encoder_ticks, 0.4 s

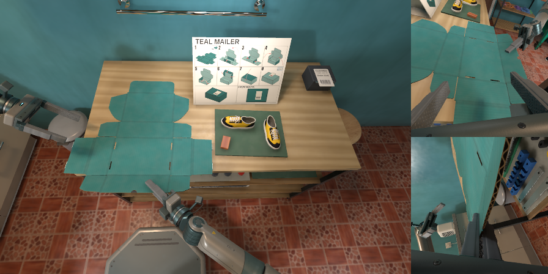R joints -11 38 -48 119 -34 -12 157, 397 -44 24, 68 69 -27, -38 1 -93, 3. L joints 36 40 -28 77 106 -94 123, 583 243 145, -18 -82 -54, -92 -5 38, 118. Torso joints 765. Base. Camera 190 -222 830, 45 -5 -89, -3 -100 4
1920,2482,1505,3401,1665,1914,3835,3,2459,2504,1726,2928,3249,981,3449,118,765,0,0,2048

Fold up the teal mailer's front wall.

2084,2584,1345,3511,2017,1722,3800,0,2477,2450,1716,2738,3339,901,3505,110,765,0,0,2048
